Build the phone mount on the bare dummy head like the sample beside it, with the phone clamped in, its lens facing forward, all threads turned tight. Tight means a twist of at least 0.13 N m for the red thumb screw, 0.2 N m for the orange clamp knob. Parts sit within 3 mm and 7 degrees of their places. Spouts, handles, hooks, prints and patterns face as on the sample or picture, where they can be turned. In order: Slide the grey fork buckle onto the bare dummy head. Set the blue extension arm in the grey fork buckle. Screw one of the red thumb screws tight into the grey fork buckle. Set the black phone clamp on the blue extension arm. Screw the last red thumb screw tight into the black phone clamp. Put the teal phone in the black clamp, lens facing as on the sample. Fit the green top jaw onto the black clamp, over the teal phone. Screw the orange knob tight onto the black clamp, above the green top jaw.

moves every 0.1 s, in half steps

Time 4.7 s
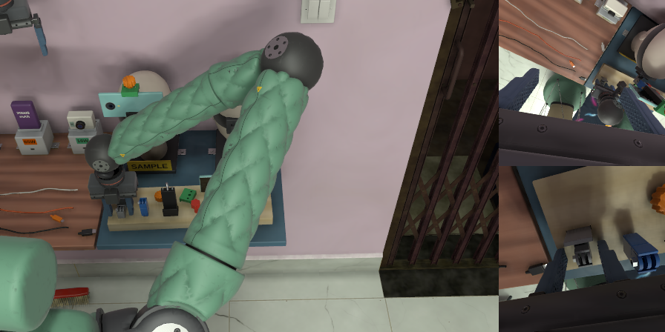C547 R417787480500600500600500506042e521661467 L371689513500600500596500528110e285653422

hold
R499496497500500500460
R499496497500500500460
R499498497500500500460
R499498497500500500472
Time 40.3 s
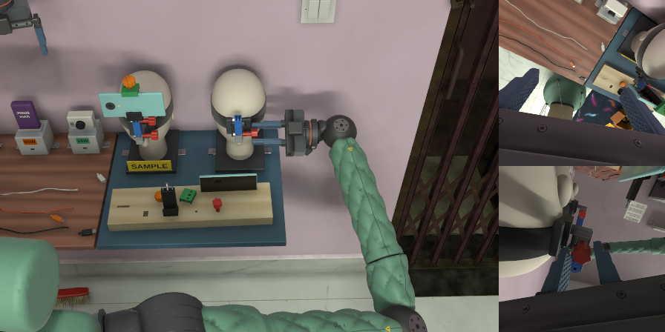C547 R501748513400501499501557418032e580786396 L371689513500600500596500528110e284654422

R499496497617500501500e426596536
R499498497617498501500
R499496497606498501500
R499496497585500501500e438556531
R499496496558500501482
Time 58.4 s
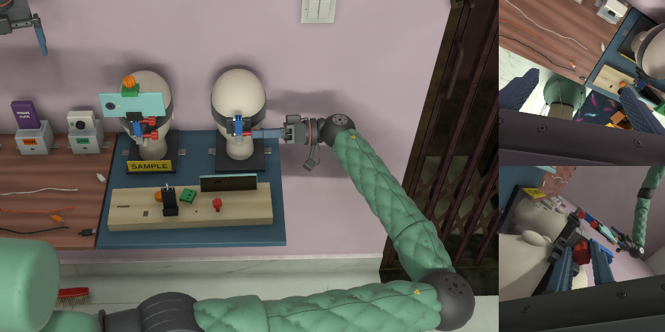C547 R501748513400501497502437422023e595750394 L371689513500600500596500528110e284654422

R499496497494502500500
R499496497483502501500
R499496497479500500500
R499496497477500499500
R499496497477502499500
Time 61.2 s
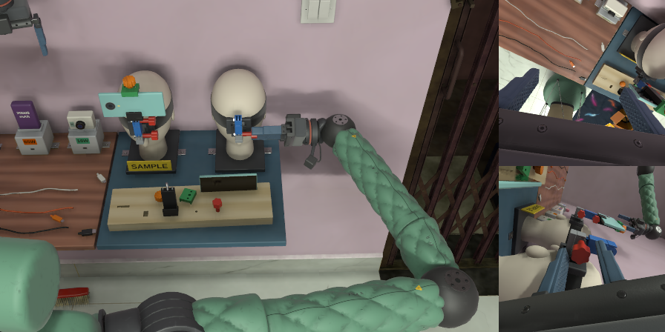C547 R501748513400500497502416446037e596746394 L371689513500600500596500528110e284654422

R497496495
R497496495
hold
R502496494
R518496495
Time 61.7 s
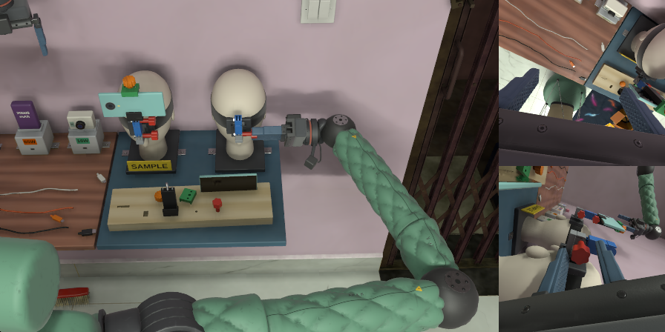C547 R501748513400500497502416446037e596746394 L371689513500600500596500528110e284654422

R537496495503500499500
R545496483511500493500
R542496467521500488500
R519496445533496483500
R495494429543494476519e499534462
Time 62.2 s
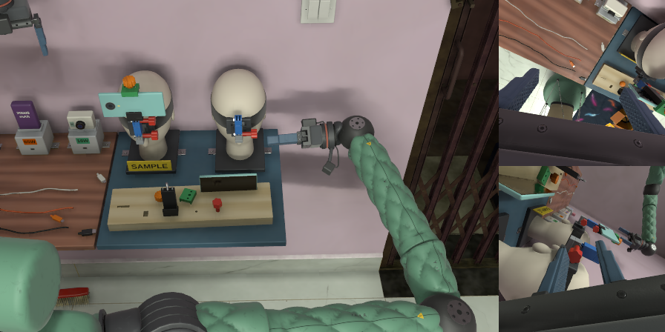C547 R510748504401511497494428431037e595757385 L371689513500600500596500528110e284654422

R472496427549492471500
R457498430556488467500
R450498438559482466500
R448500446557478465500
R446500452555474465500
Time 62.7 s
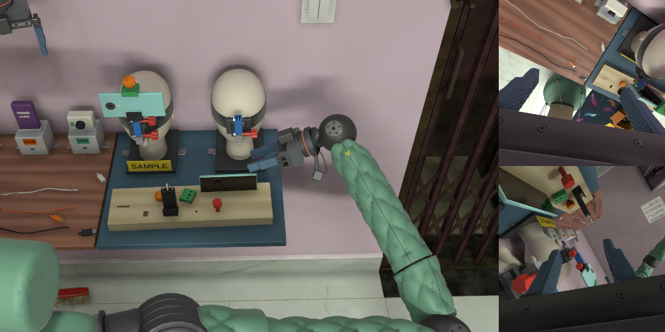C547 R498748488410543497491477403056e595764378 L371689513500600500596500528110e284654422

R445498456555470465500e506468523
R445498462553466464500e510450530
R442498465551462463500
R442498472549460465500
R441498475545456464500
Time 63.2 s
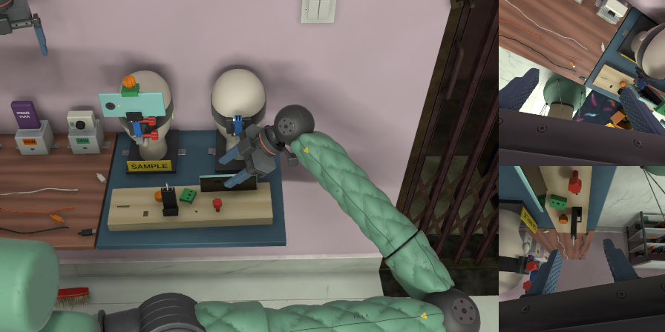C547 R485749479428569498521519404056e596753386 L371689513500600500596500528110e285654422

R440498477543452463500
R441496482538452466500
R440498486532450466500
R440496492530450465500
R440496498525448466500e462338589
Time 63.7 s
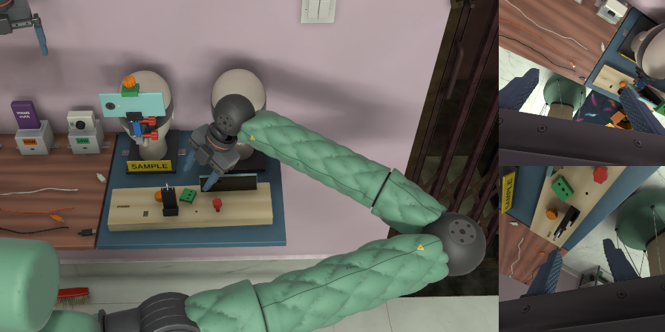C547 R467749476460592499574532440056e594718405 L371689513500600500596500528110e285654422

R441498503520450469500e446356592
R437506508518450470500
R439510515515450471500
R448518520511454472500
R457530522508460475500e412406582
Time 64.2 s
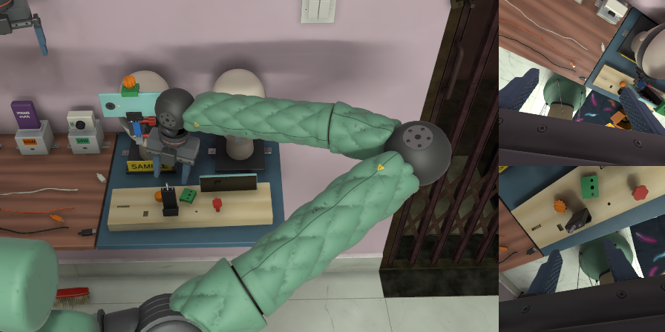C547 R451753480487599499598513485056e576682429 L371689513500600500596500528110e285654422

R471540520505464478500e422432570
R488542511503474484500
R496538505502482488500
R500528500500488494500
R499518497501494496500
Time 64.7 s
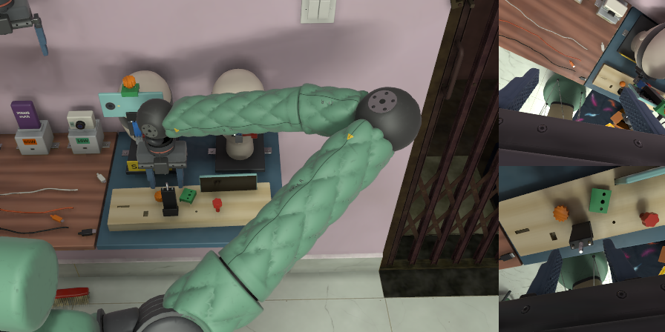C547 R449764483499600499600501504056e563672440 L371689513500600500596500528110e285654422

R499510497
R499504497
hold
R499498497
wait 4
R500498500
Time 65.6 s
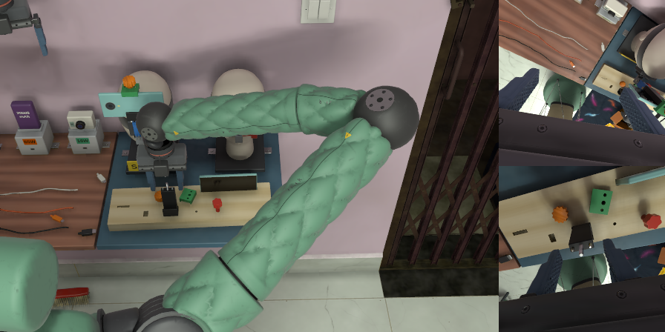C547 R449765483500600500600500504056e562672441 L371689513500600500596500528110e285654422

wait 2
R499496497
hold
R499496497500498500500
R499508497
R498522499
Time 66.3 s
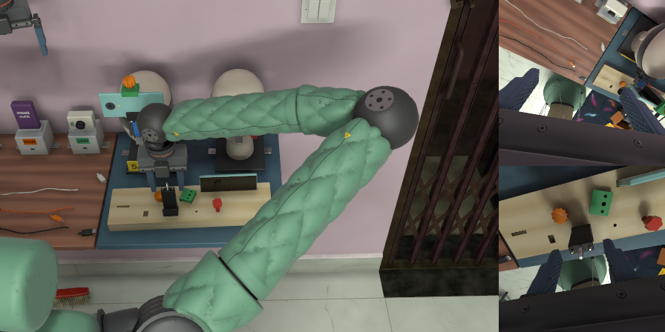C547 R449767483500600500600500505056e562672442 L371689513500600500596500528110e285654422

R498530499
R497530497502498501500
R499524497
R499516497500500500500
R499508497
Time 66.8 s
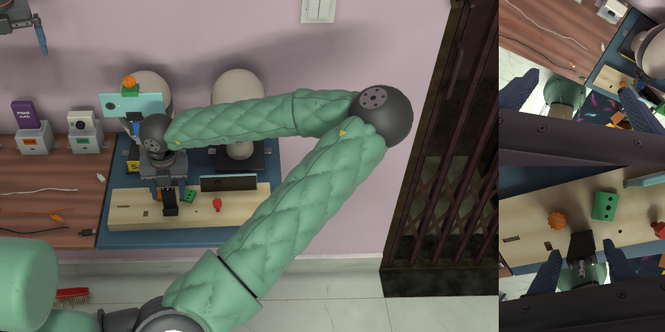C547 R449774483499600500600501506056e560674444 L371689513500600500596500528110e285654422

R499504497
hold
hold
R499496497500500500460
R499496497500500500460
R499498497500500500460
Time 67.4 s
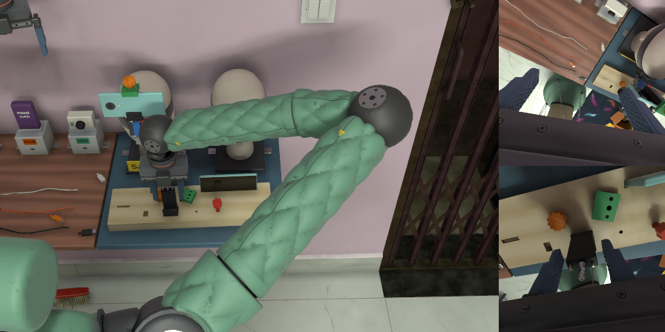C547 R449775483499600500600501506053e560674444 L371689513500600500596500528110e285654422

R499498497501500498460
R501498498501500498490e497508510
R501498498500500500490e498510508
R499498497500500500490
hold
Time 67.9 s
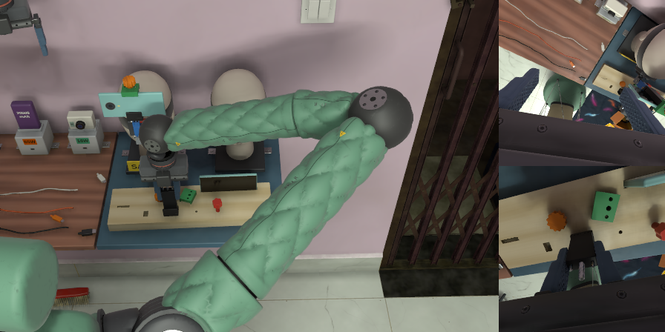C547 R449775484500600500600500506033e560675445 L371689513500600500596500528110e285654422

hold
hold
hold
R501478498
R501458498
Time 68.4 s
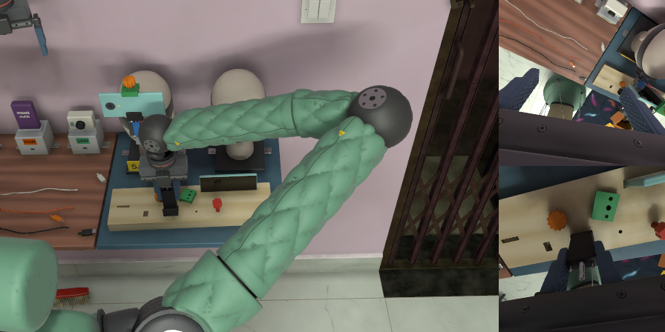C547 R449774484500600500600500506033e561674444 L371689513500600500596500528110e285654422

R507440504
R519432512
R538420526e530506470
R554410542e536514465
R562402549
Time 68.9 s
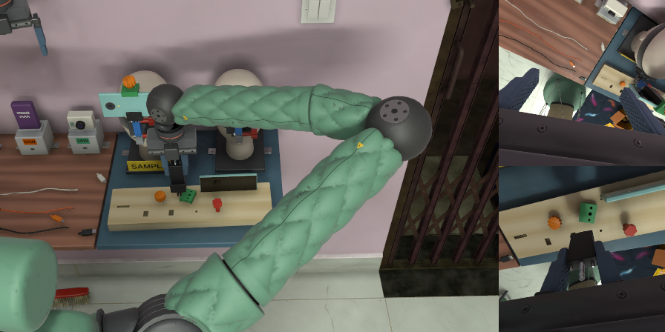C547 R455757488500600500600500506033e568674435 L371689513500600500596500528110e285654422

R559398547503502499500
R553392544
R550390541503502497500
R551392537e502488488
R556396536503502499500e503494490
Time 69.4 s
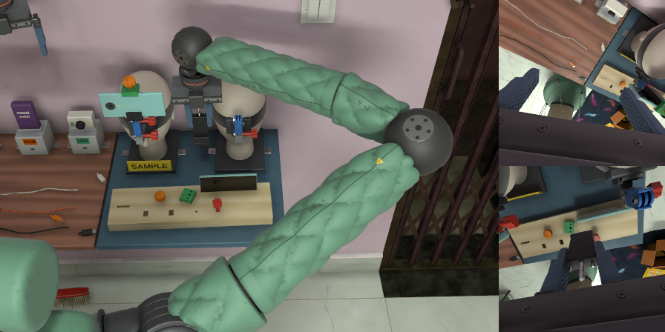C547 R472726502500600502600500505033e574673426 L371689513500600500596500528110e285654422

R563410538503502499500e505496491
R568426538
R563448532
R553470525
R535488517
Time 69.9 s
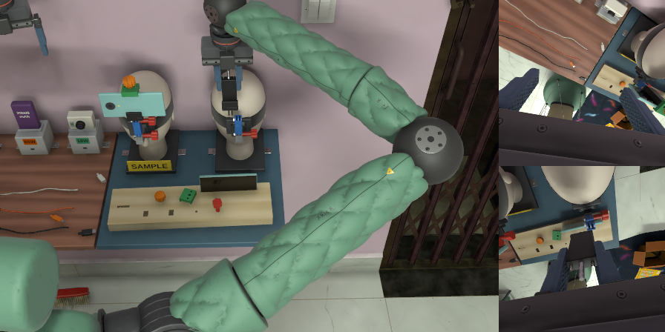C547 R489710512500600502600500504033e577674422 L371689513500600500596500528110e285654422

R520502508
R506508502
R501508498
hold
hold
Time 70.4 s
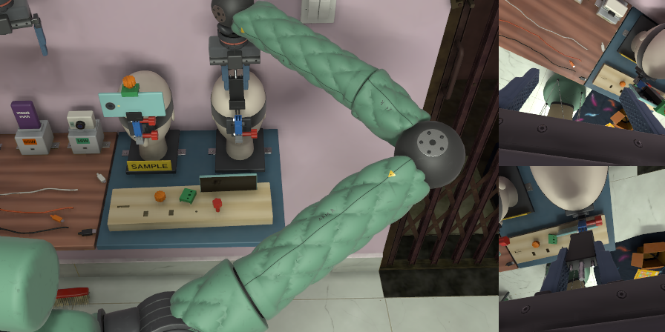C547 R492711514501600502600499504033e578675421 L371689513500600500596500528110e284654422

hold
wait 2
R499500497502502501500
R499504497
R501506498500502500500
R501506498
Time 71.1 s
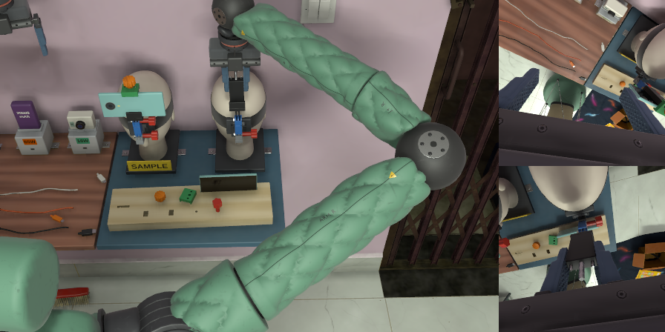C547 R492712514500600503600499503033e578676421 L371689513500600500596500528110e285654422

R501504498499502502500
R501504496
R499504497
R499504497
R499506497
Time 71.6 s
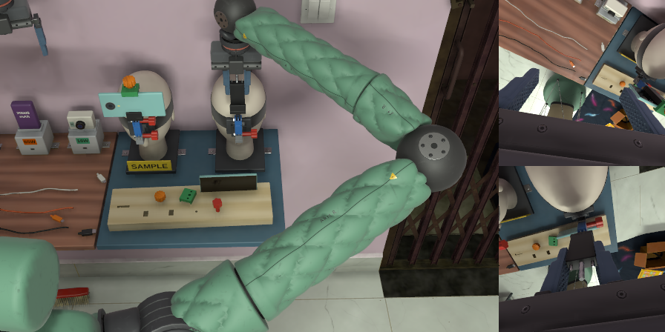C547 R493715514500600503600500502033e579677421 L371689513500600500596500528110e284654422

R499506497
R499506497
R499504497
R499504496
R499506496
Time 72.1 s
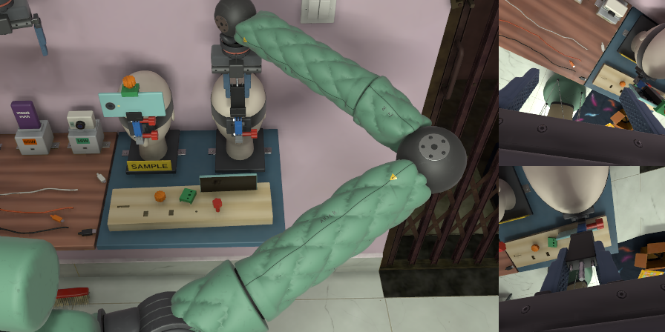C547 R493718514500600503600500502033e579678421 L371689513500600500596500528110e284654422

R499506497
R497506497
R497506497
R499506497
hold
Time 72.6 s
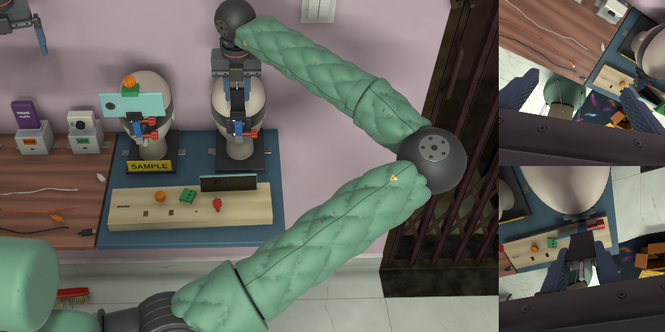C547 R493720514500600503600500502033e579679421 L371689513500600500596500528110e284654422

hold
hold
R499500497
R499498497500500500517e495504511
hold
R499496496
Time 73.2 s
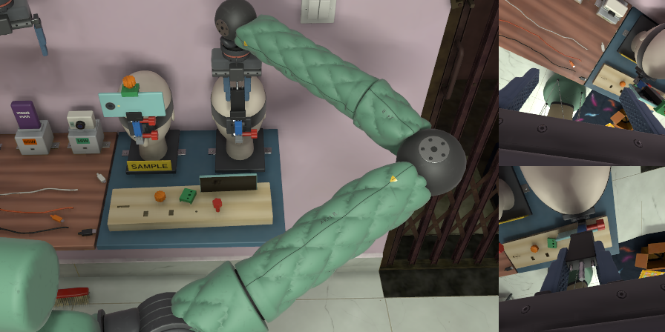C547 R493720514499600502600501502035e580680421 L371689513500600500596500528110e285654422

hold
hold
hold
hold
R499476497
R499456496
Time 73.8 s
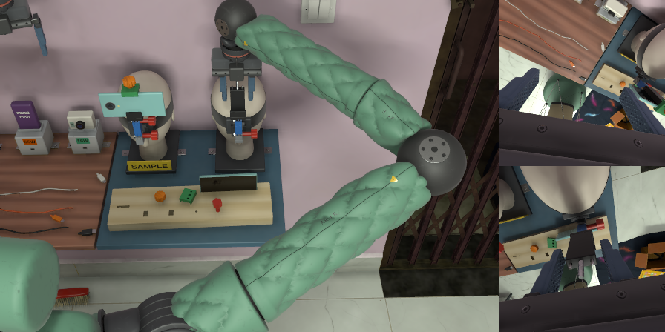C547 R493718514499600502600501502050e579679421 L371689513500600500596500528110e285654422

R495444488500502500500
R494446479
R490470464500506500500
R485506447500514500490
R478550437500524500500
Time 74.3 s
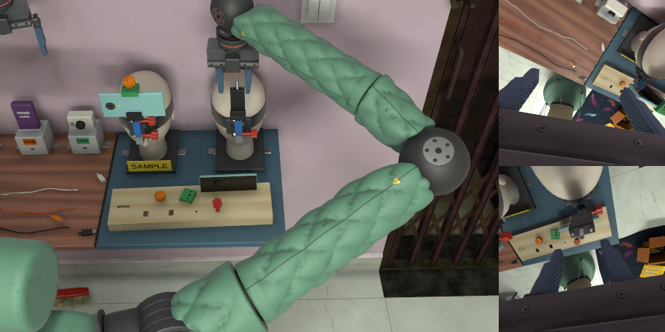C547 R491709508499600503600501498050e580678418 L371689513500600500596500528110e285654422

R472586435498532499500e517544499
R468604440497540501500
R468614446497546501500
R468618446497548501500
R468614446498546499500
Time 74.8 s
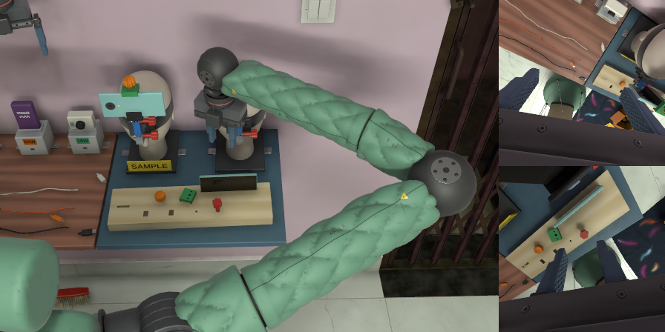C547 R484736493500600501593500463040e585689416 L371689513500600500596500528110e285654422

R476608455500540500500e503530511
R482606463500534500500e502532513
R491594474499526502500
R494574486499516502500
R496552492500508500500
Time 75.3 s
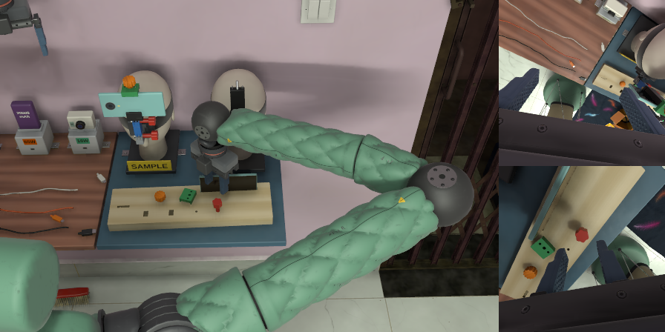C547 R479765483500600501576500435040e586697418 L371689513500600500596500528110e285654422

R497534495
R499520497
R501510498
R501504498
hold
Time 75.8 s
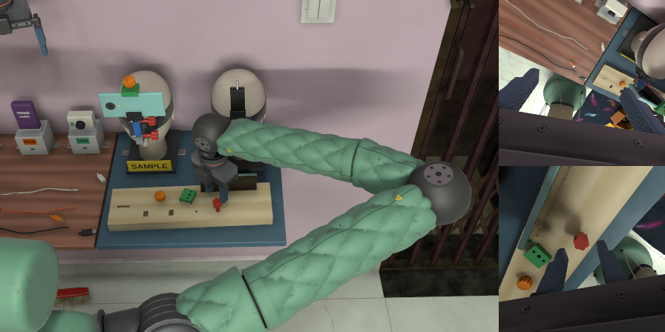C547 R479773483500600501575500434040e586698419 L371689513500600500596500528110e285654422

R499496497
hold
R499498497
R499514497500504500500
R499530497500506500500
R499534497500504500500
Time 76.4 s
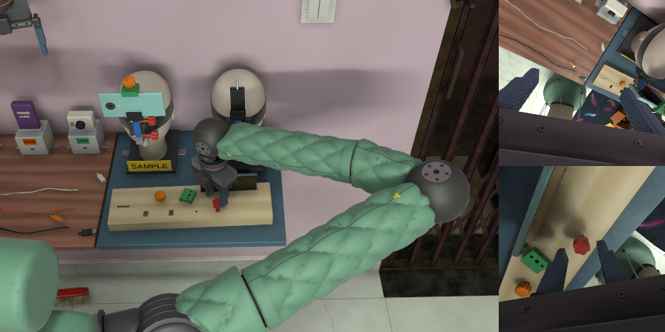C547 R479778483500600500573500432040e586698420 L371689513500600500596500528110e285654422

R499528497
R499516497
R499508497500500500500
hold
hold
R501498498500500500460
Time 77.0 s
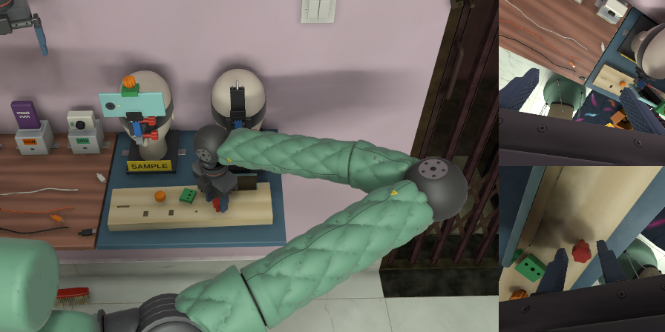C547 R479782483500600500573500431040e585698421 L371689513500600500596500528110e285654422

hold
R499496497
hold
hold
hold
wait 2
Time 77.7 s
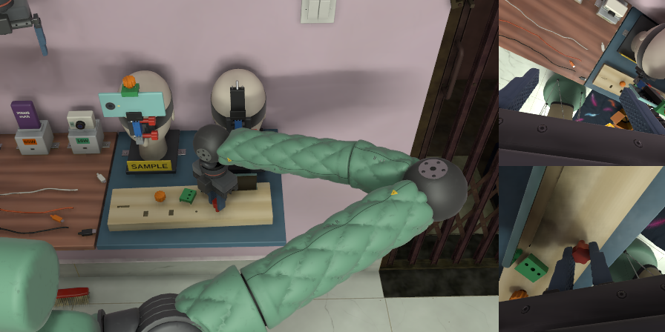C547 R479782483500600500573500431020e585698421 L371689513500600500596500528110e285654422

R499476497
R501456498e503498497
R507446498500500506500
R518448497499500516500
R529454501501500525500
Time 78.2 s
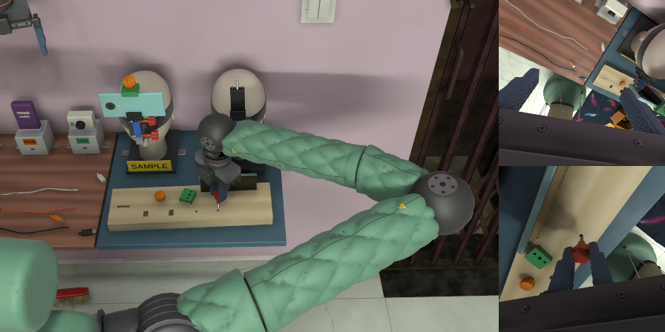C547 R481772483494600500573504431020e589704414 L371689513500600500596500528110e285654422

R537462503501500532500
R540464506499498537500
R541462510499498544500
R540460512500498548500e509622436
R536458518501498552500
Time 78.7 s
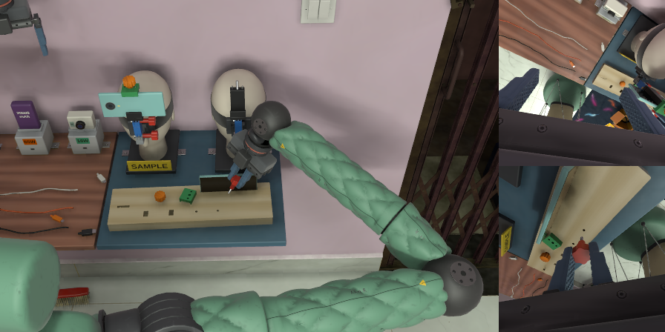C547 R492762486457590499567531432020e596742394 L371689513500600500596500528110e285654422

R535456521500500554500
R533454527500500554500
R532452531501498557500
R532452533501498557500
R532452537501500557500e483550501
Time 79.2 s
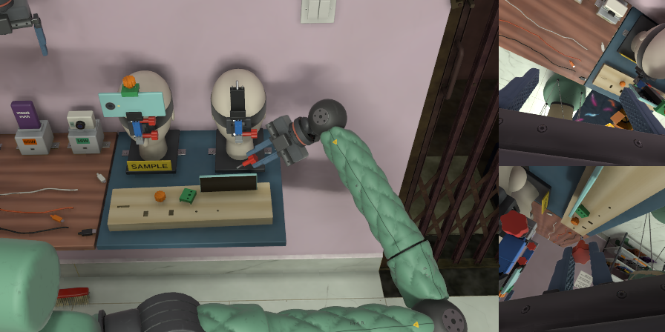C547 R502750494417556498543561433020e592765387 L371689513500600500596500528110e285654422

R533452542500500554500e481542513
R535452544501500552500e476544524
R532454545502500549500e475540532
R526462544502500540500
R521468540501500532500
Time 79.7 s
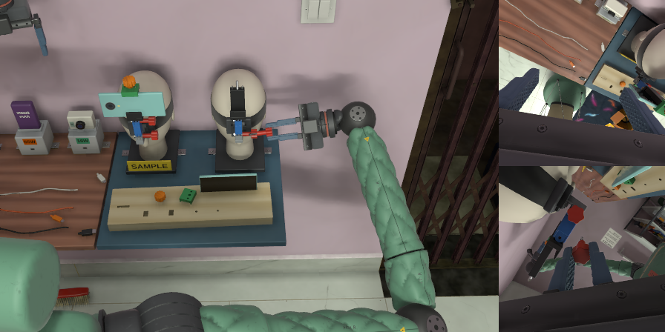C547 R511739507401513498511574433020e587777392 L371689513500600500596500528110e284654422

R511472533501500523500
R499480523500500515500
R490488512500500508500
R487494500
R489496496
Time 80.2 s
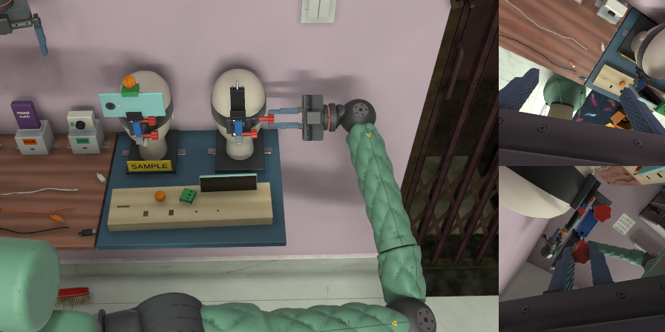C547 R511735513400500498501575433020e584779397 L371689513500600500596500528110e284654422

hold
hold
hold
R495498496
R490498497
R489496496
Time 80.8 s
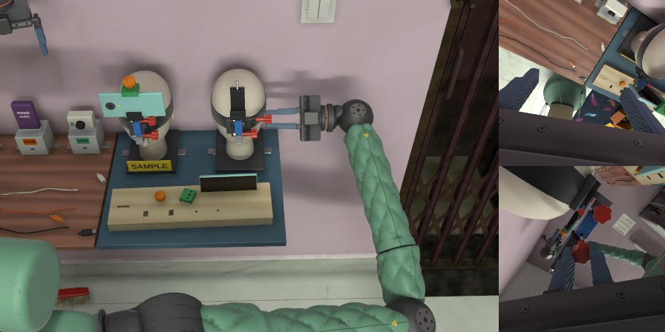C547 R509735513400500498502575433020e583780397 L371689513500600500596500528110e284654422

R487496496e500494506
R486498498
R488496498
R490496497
R489496496
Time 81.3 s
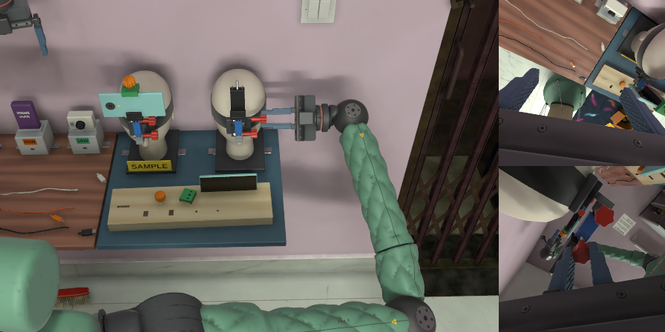C547 R506736513400500498502574433020e584779398 L371689513500600500596500528110e284654422

R489496496
R489496496
R489496496
R489496496
R489496496
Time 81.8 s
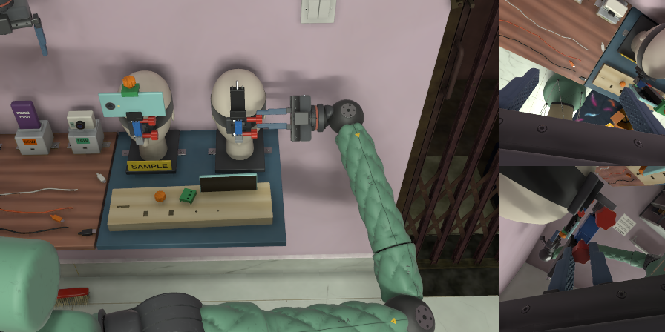C547 R504736513400500498502575433020e583779398 L371689513500600500596500528110e284654422

R489496496
R489496496
R489496496
R490496497
hold
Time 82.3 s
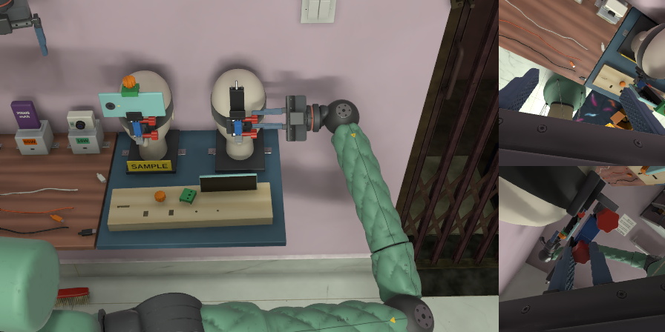C547 R501735513400500498502575433020e583780399 L371689513500600500596500528110e284654422

hold
hold
hold
R499496496471500499500e517466499
R499496496437500499500
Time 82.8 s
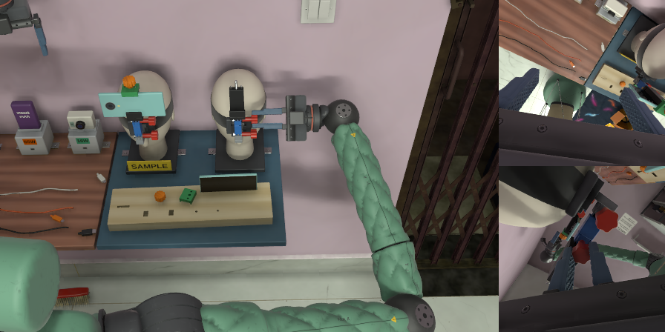C547 R501735513400500498502573431020e584777398 L371689513500600500596500528110e284654422

R497496497413502498500
R497496497398502498500e538402491
R497496495392500498500
R499498496392500498500
R499498497389500499500e522408505
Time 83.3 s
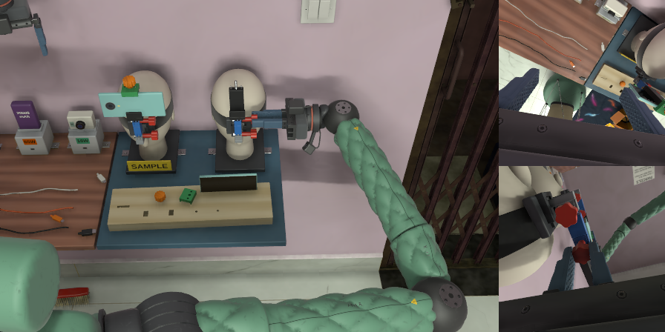C547 R501735513400500498502482402020e594755394 L371689513500600500596500528110e284654422

R497496497389500499500
R497496497390500497500
R497496495388500497500
R497496495390498497500
R497496495392500498500
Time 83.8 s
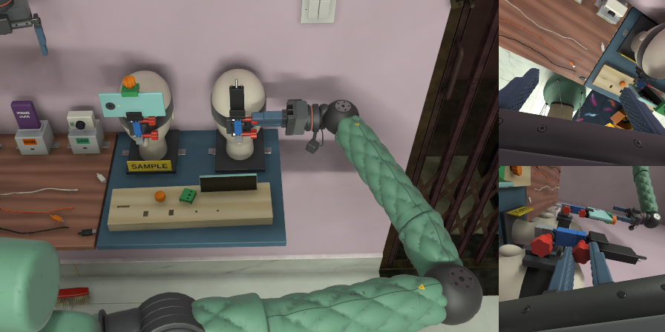C547 R501735513400500498501406467020e596742394 L371689513500600500596500528110e284654422

R497496497392500498500e503456511
R497496497391500500500
R497496497392500498500
R497496495390500497500
R497496495389500499500
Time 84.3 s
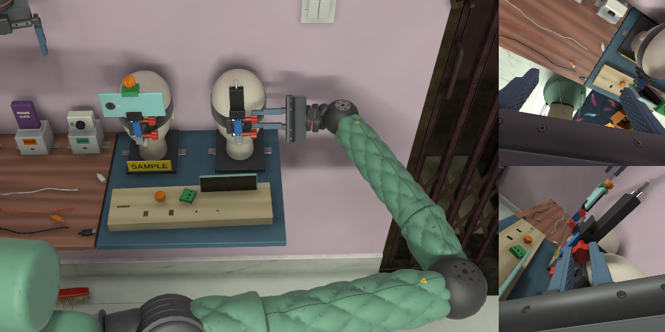C547 R501735513400500498499423564020e597737394 L371689513500600500596500528110e284654422

R497496497389500499500
R497496497392498498500
R497496497389500499500e500468515
R497496495391500500500
R497496495389500499500
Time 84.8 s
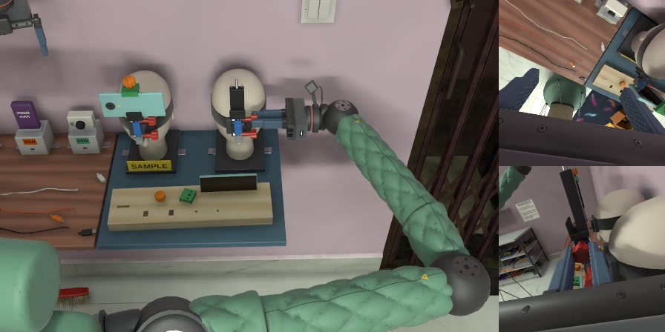C547 R501736513400500498498517599020e598734394 L371689513500600500596500528110e284654422

R497496497392500498500
R497496497399500500511
R499496497435500501500
hold
hold
